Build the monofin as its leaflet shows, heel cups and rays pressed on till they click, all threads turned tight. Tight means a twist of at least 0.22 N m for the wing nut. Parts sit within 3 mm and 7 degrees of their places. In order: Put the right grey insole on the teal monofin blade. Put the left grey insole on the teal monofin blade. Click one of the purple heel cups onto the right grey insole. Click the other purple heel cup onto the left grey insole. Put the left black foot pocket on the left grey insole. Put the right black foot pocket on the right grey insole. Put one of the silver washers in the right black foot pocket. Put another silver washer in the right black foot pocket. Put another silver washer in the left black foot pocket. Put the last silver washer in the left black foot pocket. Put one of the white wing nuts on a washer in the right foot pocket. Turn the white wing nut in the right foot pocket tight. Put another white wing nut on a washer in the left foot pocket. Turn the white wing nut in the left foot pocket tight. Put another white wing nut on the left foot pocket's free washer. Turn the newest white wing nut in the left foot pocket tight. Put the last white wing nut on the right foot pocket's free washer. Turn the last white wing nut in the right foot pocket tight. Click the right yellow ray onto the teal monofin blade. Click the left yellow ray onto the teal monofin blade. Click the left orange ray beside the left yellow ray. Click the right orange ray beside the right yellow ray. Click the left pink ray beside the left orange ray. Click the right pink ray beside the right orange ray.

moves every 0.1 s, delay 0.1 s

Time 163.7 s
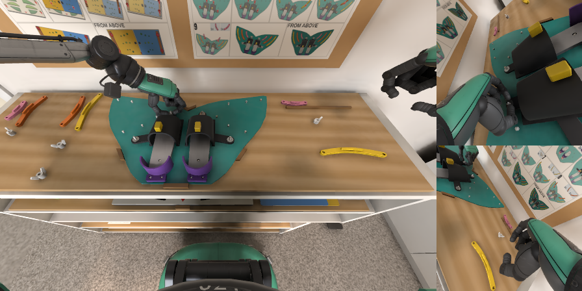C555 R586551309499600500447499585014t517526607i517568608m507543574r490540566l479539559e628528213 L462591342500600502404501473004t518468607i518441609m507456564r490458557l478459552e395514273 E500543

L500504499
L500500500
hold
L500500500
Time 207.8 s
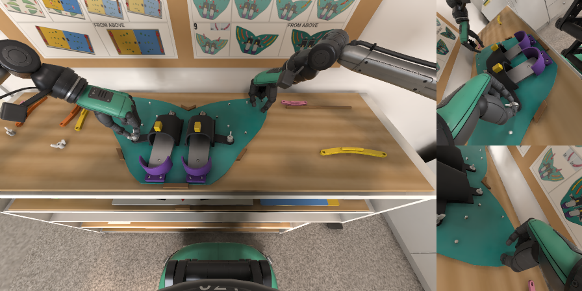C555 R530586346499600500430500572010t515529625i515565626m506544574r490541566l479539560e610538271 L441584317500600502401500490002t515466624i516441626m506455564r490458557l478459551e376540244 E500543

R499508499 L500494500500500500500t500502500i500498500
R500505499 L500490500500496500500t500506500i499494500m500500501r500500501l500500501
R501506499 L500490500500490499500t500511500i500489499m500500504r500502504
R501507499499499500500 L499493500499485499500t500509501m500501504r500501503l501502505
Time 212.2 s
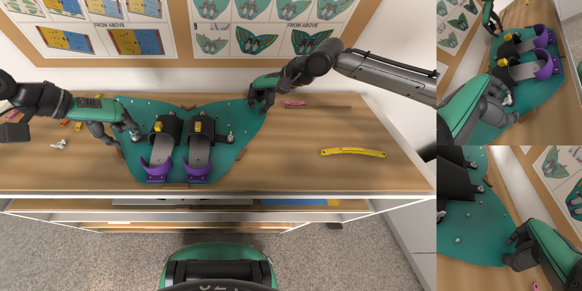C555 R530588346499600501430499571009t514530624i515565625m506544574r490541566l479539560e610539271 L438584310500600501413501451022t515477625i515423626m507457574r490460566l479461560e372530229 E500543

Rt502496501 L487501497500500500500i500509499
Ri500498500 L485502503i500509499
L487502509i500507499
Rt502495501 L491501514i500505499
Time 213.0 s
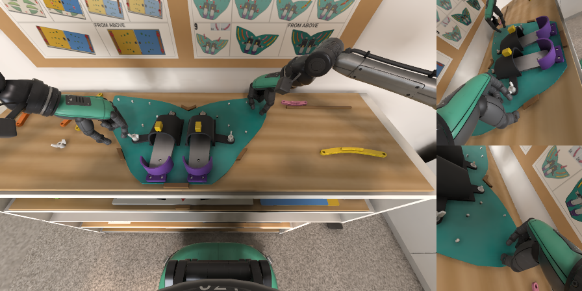C555 R530588346499600501430499571010t515529624i515565626m506544574r490541566l479539560e610539271 L432584315500600501413501450014t515477625i516438624m507457574r490460566l479461560e372533232 E500543

L516500504i498491502
L517500498i499489502
L515500493i499490502
L512500489i499489501
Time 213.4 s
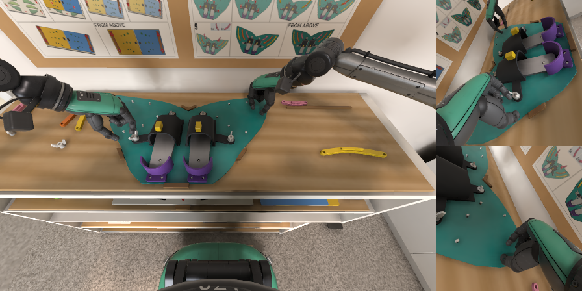C555 R530588346499600501430498571010t515529625i515564626m506544574r490541566l479539560e610539271 L437584317500600501413501450016t515477625i515434625m507457574r490460566l479461560e373534234 E500543

Ri500499499 L509501486
L505502484i500490501
L501502484i500491501
Rt502497501i500501500 L494502487
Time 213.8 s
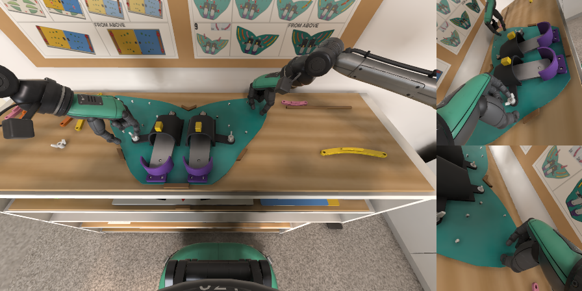C555 R530588346499600500430499571009t515530624i515563625m506544574r490541566l479539560e610539271 L439584312500600501413501450022t515477625i514422626m507457574r490460566l479461560e372531230 E500543

L489501492i501503500
L486501498i501506500
Rt501495501i499502501 L485501503i501509500
L487502508i501510499
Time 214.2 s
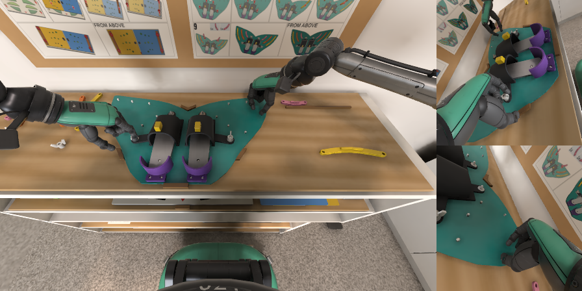C555 R530588346499600500430499571008t515531624i515563625m506544574r490541566l479539560e610539272 L435584309500600501413501451023t515477625i515420626m507457574r490460566l479461560e372529226 E500543

Rt501494501 L490502512i501511499
L495501516i500509498
Ri499503501 L501500517i499506499
L506500515
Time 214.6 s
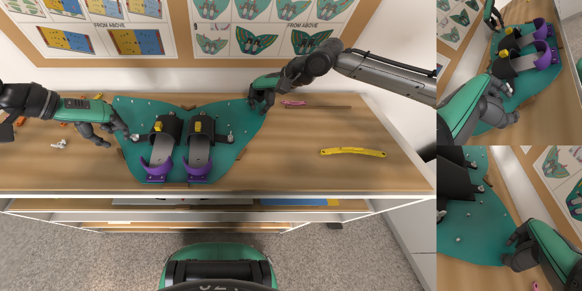C555 R530588346499600501430499571009t515529624i515563625m506544574r490541566l479539560e610539272 L431585314500600501413501451017t515477625i516433624m507457574r490460566l479461560e372531230 E500543

Ri499504501 L511500511i499498501
L515500507i499495501
Ri499505501 L516499501i499492502
L515499495i498490502
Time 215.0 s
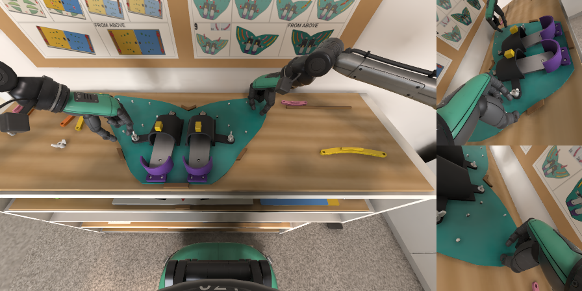C555 R530588346499600501430499571009t516529624i515562625m506544574r490541566l479539560e610539271 L436585317500600501413501450014t515477625i516438624m507457574r490460566l479461560e373534234 E500543

Ri499506501 L514499490i499488502
Rt500497501 L512500485i499489501
Ri499507501 L506501484i499491501
Rt500498501 L501502484i500492501
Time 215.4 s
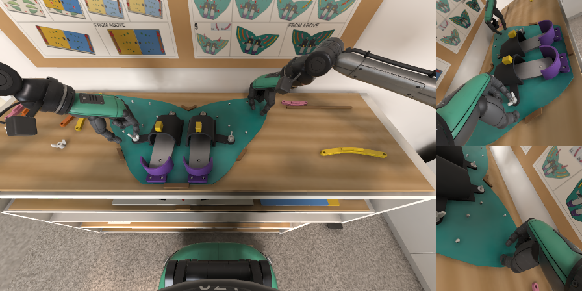C555 R530588346499600500430499571010t515528624i515563625m506544574r490541566l479539560e610539271 L438584314500600502414501450018t515477625i514430625m507457574r490460566l479461560e372533232 E500543

L495502488
L489501493i501502500
L486501498i501505500
L485501502i501508499
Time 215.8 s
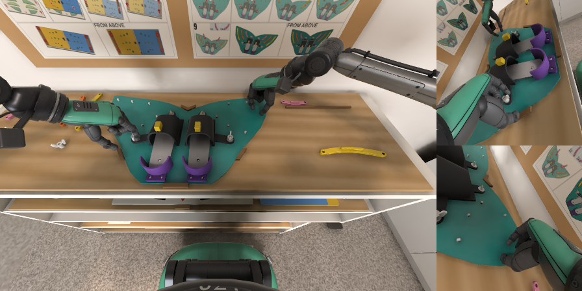C555 R530588346499600500430499571009t515530625i515564625m506544574r490541566l479539560e610539271 L436585309500600501413501450023t515477625i514420626m507457574r490460566l479461560e372529227 E500543

L487502507i501509499
Ri499505500 L490502512i501510499
L494501516i500509499
L500500517i500506499
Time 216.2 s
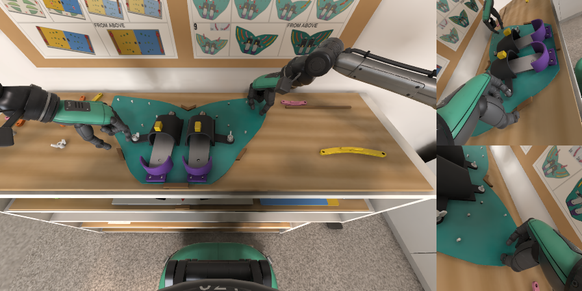C555 R530588346499600500430499571010t515530625i515566625m506544574r490541566l479539560e610539272 L432585312500600501413501451019t515477625i516429625m507457574r490460566l479461560e372530229 E500543

Rt500495500 L506500516
Rt501503499i501497499 L511500512i499498500
Rt501510497i502490498m500500497r500500498l500501498 L514499507i498495501
Rt502517495i503484496r500500497l500500497 L516499502i498493502
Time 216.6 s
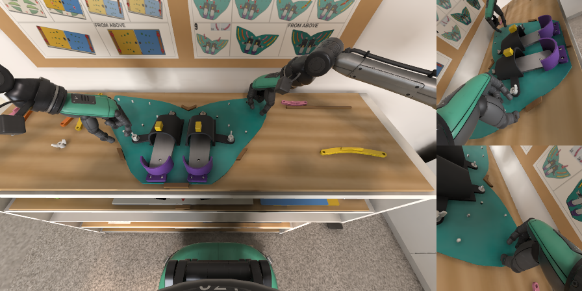C555 R530588346499600500430499571012t515529624i515567625m506544574r490541566l479539560e610539272 L434585317500600501413501451015t515477625i516437624m507457574r490460566l479461560e373534234 E500543

Rt502518495i502485496m500500497l501500497 L514500499i498491502
Rm500500497r500500497l501500497 L510500498i499489502
Rt500503500i500498500m500500497r500500497 Li499487502
Rt500499501i500502501m500500497l500500498 Li499487502
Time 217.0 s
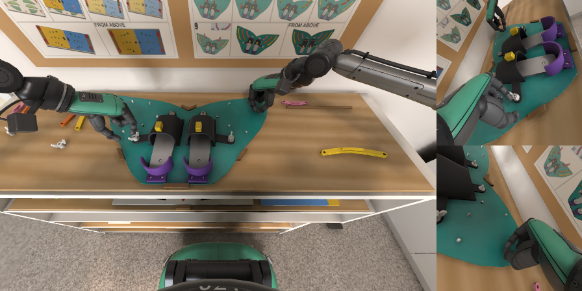C555 R530589346499600500430500571000t516542621i517553622m506544570r490541562l479539556e610539271 L437584317500600501413500450015t515477625i515435624m507457574r490460566l479461560e373535234 E500543

Rt500496502i499504502m500500497r500500497l500500498 Li499487502
Rt500493502i499505502m500500497l500500498 L504501499499492500500i499487501
Rt499492502i498506502r499501498l500501499 L502501500499474500500
Rt499492502i498507502m500500499r499501500l500501500 L503501500500460499500i500487501
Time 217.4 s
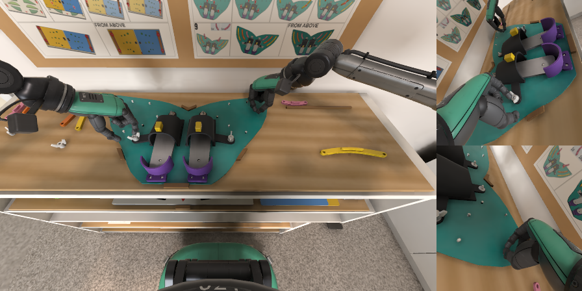C555 R530589346499600500430499571000t516541622i517554623m506544566r491540559l479540553e610539271 L437584316500600501418500443019t515477625i514427626m507457574r490460566l479461560e373533232 E500543

Rt499492502m500500502r500501502l500501502 L505500498500455500500i501500500
Rt499492502i499507502m500500503r500500503l500500502 L508500496500455500500i501507500
Rm500500504l500499503 L510500497501454500500
Rr500499502 L509500499501460500500t499494500i500504500e503513520
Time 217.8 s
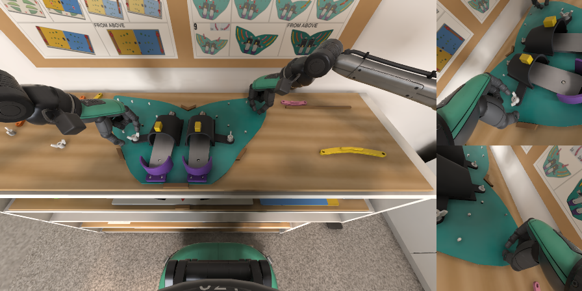C555 R530589346499600500430499571000t516537622i516557623m506544568r490541561l478540555e610539272 L439585315500600500467500406021t515477625i515425626m507457574r490460566l479461560e372533231 E500543

Rm500500503r500500502 L506501503501476500500t500495500i500506500
Rr500500502l501500501 L503503505t500495500i500507500
Ri499506502l501500501 L501505503t500497500i500507500
Rm500500501 Lt500495500i500508500
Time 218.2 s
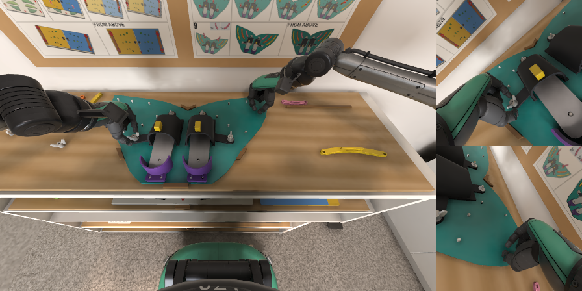C555 R530588346499600500430499571000t516536622i516558623m506544571r490541563l479539557e610539271 L441585316501600501495501400012t515472625i515432626m507457574r490460566l479461560e373536236 E500543

Rl500500501 Li501507500
Rt500495502r500500501 Lt500495500i501508500
Lt500495500i500503499
Lt500495500
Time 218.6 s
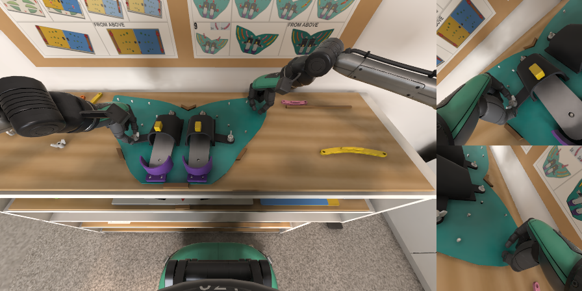C555 R530588346499600500430499571001t516535623i516558624m506544572r490541564l479539558e610539271 L441586316500600501495501400005t515467625i515437627m507457574r490460566l479461560e373536236 E500543

Lt500494500
Lt500494499
Rm500500501 Lt500495498i501509498m500500499
Lt501490496i503516496m500500497r500500498l500500498
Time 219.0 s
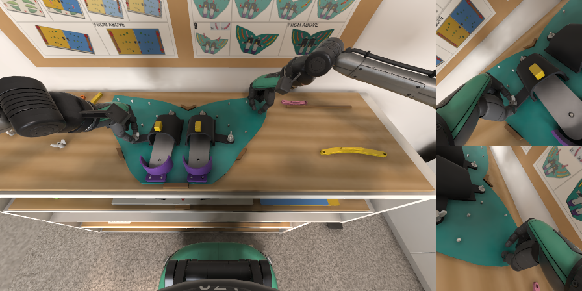C555 R530588346499600500430499571001t516535623i516559624m507544572r490541565l479539558e610539271 L441586316500600501495501400001t515462625i515437626m507457574r490460566l479461560e373536236 E500543

Lt501488495i503518494r500500497l501500497
L500500500500505500500m500500497
L500500500500519500500t501486495i503518494m500500497r500500497l501499497
L500500499500532500500t500485494i503519493m500500497r500500497
L500500500500538500500t500484494m500500497l500500498
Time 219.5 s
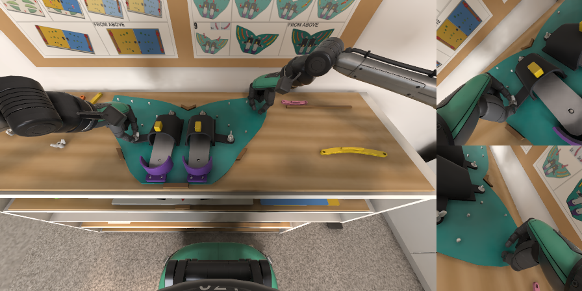C555 R530588346499600500430499571001t516535623i516559624m507544573r490541565l479539558e610539271 L441586316500600501479501402000t517462624i516438626m507456570r490460562l479461556e372533233 E500543

L500500500500538500500i503520493m500500497r500500497l500500498
L501500500500538500500t499485494m500500497l500500498
L501500500500538500500t498487495i503518494m500500497r500499497l500499498
L501500500500539499500t499485495i504520493m500500497l500499498
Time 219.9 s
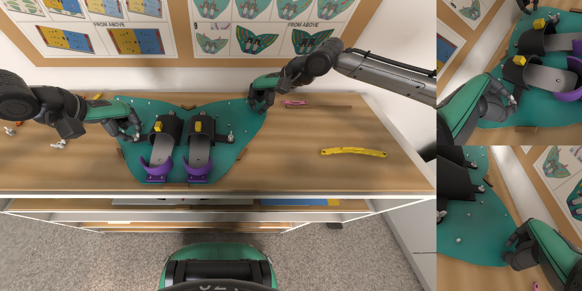C555 R530588346499600500430499571001t516535623i516559624m507544573r490541565l479539558e610539271 L441586316499600501432500426000t517462624i515438626m507456567r490460559l479460554e373533233 E500543

L502500500500539499500t499485494m500500497r500499498
L502500499499539500500m500499498r500499498
L502500498499539500500t498484494l500499499
L503500498499539500500
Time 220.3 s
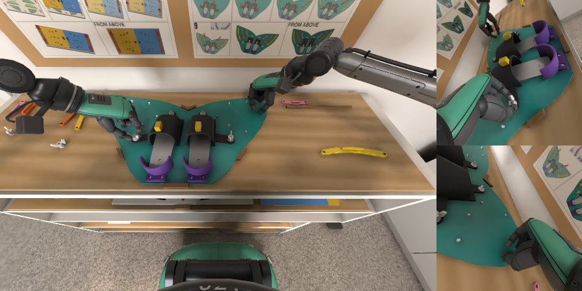C555 R530588346499600500430499571002t516535623i516559624m507544573r490541565l479539558e610539271 L441586316500600501404500471000t517462624i516438626m507456563r490459557l478459552e375539241 E500543

L502500497499539500500m500499499r499498499l500499499e512512530
L502500497499539500500
L502500496499539501500
L502500496499537501500
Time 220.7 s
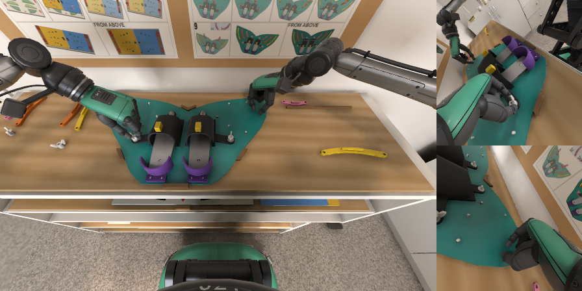C555 R530588346499600500430499571002t516535623i516560624m507544573r490541565l479539558e610539271 L441586317501600502403500523001t518463625i516439626m507455562r490457556l478458551e380544253 E500543

L501500496499534501500
L501500496499529501500t498482493i503518493
L500500495499526501500
L499500495498524501500
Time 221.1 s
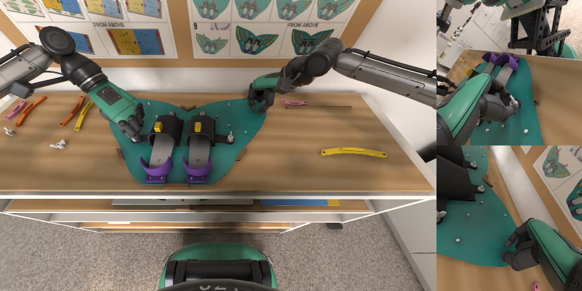C555 R530588346499600500430499571002t516535623i516560624m507544573r490541565l479539558e610539271 L441586317501600502421499561002t522464625i515440626m507455562r490457556l478458551e386547262 E500543

L499500495498524501500
L499500495499524501500e510498514
L498500495499520501500e507494511
L498500496499512502500
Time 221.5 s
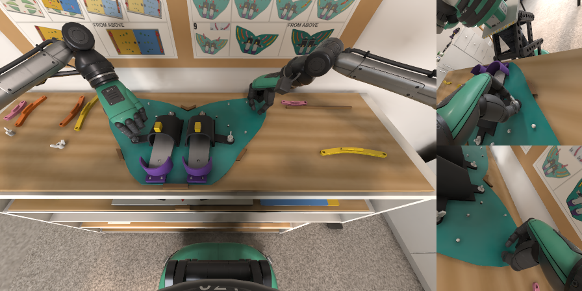C555 R530588346499600500430499571002t516535623i516560624m507544573r490541565l479539558e610539271 L442586317501600502444499583002t523465625i516441625m507455562r490457556l478458551e390546268 E500543

hold
L497500496499502501500
hold
hold
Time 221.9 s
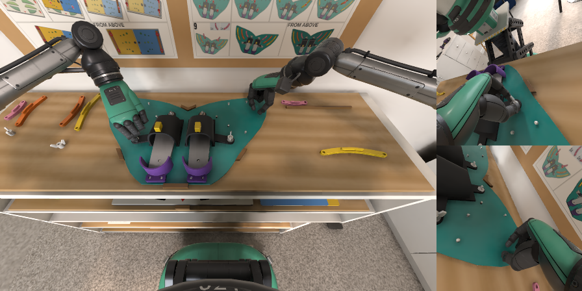C555 R530588346498600500430499571002t516535623i516560624m507544573r490541565l479539558e610539271 L442586317501600501449499586002t523465625i516441625m507455562r490457556l478458551e391546269 E500543

L497500496499507501500e501496502
L497500496499513501500e503491506
L497499496499517501500e504489508
L497499496499517501500e504490507
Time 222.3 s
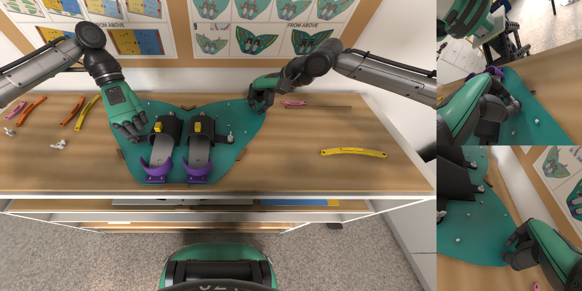C555 R530588346498600500430499571002t516535623i516560624m507544573r490541565l479539558e610539271 L442586317501600501458499591001t524464625i516441625m507455562r490457556l478458551e392543271 E500543

L496500496499512501500e502493504
hold
hold
L499500499500500500500
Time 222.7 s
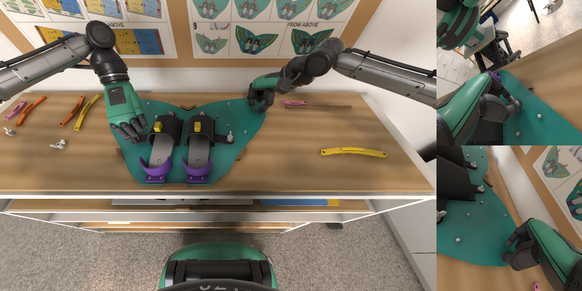C555 R529588346498600500430499571002t516535623i516560624m507544573r490541565l479539558e610539271 L442586316501600501470499595001t526464625i516442625m507455562r490457556l478458551e392541272 E500543

hold
hold
hold
L500500500500500500500
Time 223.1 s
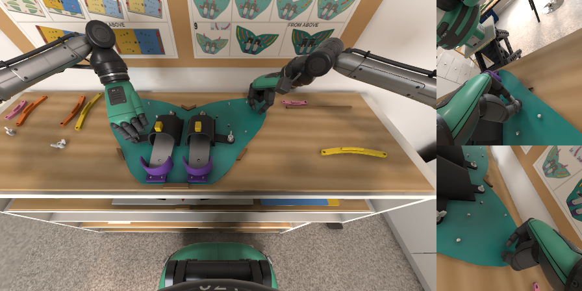C555 R530588346499600500430499571002t516535623i516560624m507544573r490541565l479539558e610539271 L442586317501600502469499595001t525464624i516442625m507455562r490457556l478458551e393542272 E500543

hold
hold
hold
L500500500500500500500
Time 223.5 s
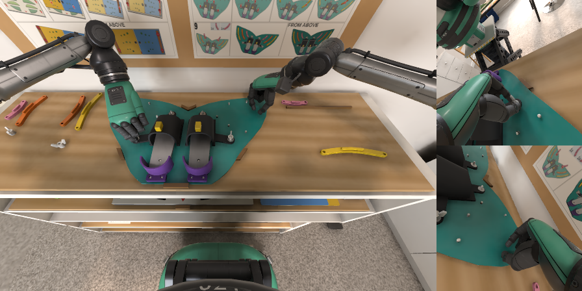C555 R530588346499600500430499571002t516535623i516560624m507544573r490541565l479539558e610539271 L442586317502600502468499595001t525464624i516441625m507455562r490457556l478458551e393542273 E500543

hold
hold
hold
hold
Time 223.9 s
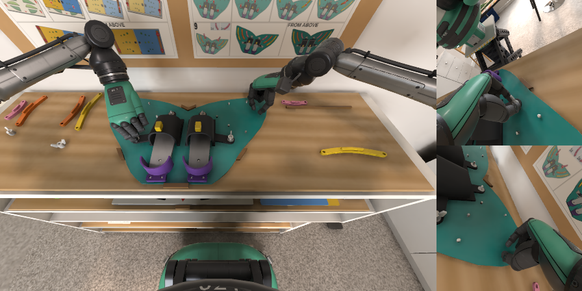C555 R530588346499600500430499571002t516535623i516560624m507544573r490541565l479539558e610539271 L442586317502600502468499595001t525464624i516441625m507455562r490457556l478458551e393542272 E500543

L499500498498486502500t496490497i502509497e493492494
L497500496498469502500t499499500i500501500
L496500496499459501500t501500500i500499500
L497499497500458500500t502500499i500498500
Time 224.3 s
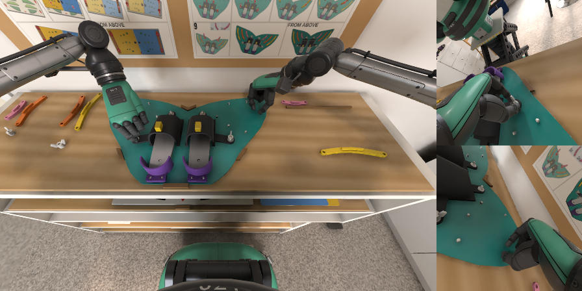C555 R530588346498600500430499571002t516535623i516560624m507544573r490541565l479539558e610539271 L442586316500600501444499583003t523466625i516441625m507455562r490457556l478458551e387540267 E500543

L498498499500462500500t502501499i500497500
L500498500500469499500t501503500i500497500
L500499501500482499500t496507500i499494500m500500502r500501502l500501501
L500499501500493499500t493506500i499496500m500501507r500502506l501502505
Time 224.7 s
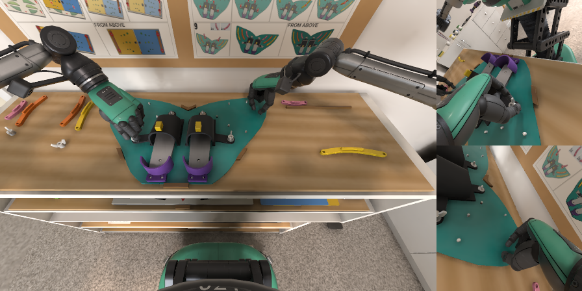C555 R530588346499600500430499571002t516535623i516561624m507544573r490541565l479539558e610539271 L441586316500600501412499547006t526467624i516438625m507455562r490457556l478458551e381539258 E500543

Lt492504500m500501505r500502504l500501504
Lt494502500m499501507r501503504l501502504
L500499500m499499504r501502504l501501504
L500489500t498500500l501501504
